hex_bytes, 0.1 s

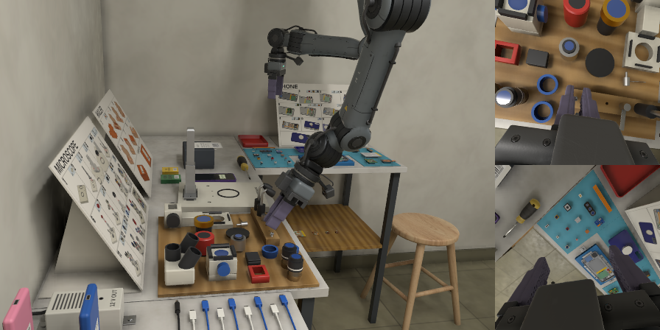R 120 253 1700, 0 100 0, 31 0 95, 94. L 80 446 957, -52 85 -10, -19 0 98, 13. Base. Camera 515, 2 31 95, 100 -5 0

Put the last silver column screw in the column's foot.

8008008008008008000007D6808831800800800DCD800800800
